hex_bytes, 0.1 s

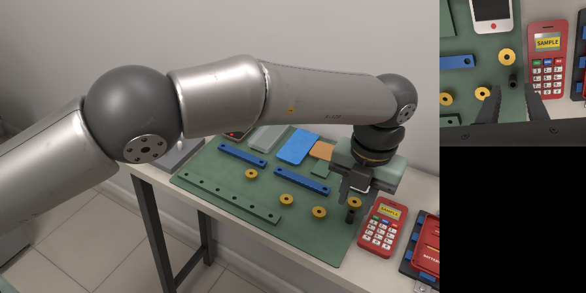R 230 528 438, 0 100 0, 83 0 -56, 32. Base. Camera 1439, -2 66 75, 100 4 0

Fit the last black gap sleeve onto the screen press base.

8007FF872800800800B51800800800
